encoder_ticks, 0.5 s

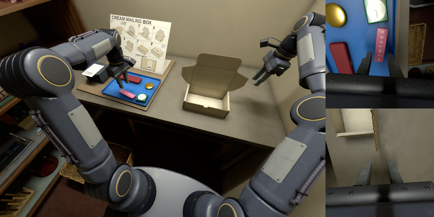R joints 3 46 13 29 -19 106 -89, 605 -268 168, -1 19 -98, 100 -1 -1, 34. L joints 4 20 -7 77 -17 80 -112, 481 359 102, 0 -1 -100, -97 24 0, 34. Torso joints 358. Base. Head 16 52. Camera 45 21 545, 59 17 -79, 28 -96 0
2086,2573,2191,2374,1831,3257,1035,34,2096,2276,1968,2929,1854,2953,775,34,358,0,0,2048,2230,2639

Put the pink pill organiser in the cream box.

2086,2573,2191,2374,1831,3256,1036,34,2103,2276,1966,2936,1846,2941,754,38,358,0,0,2048,2229,2639
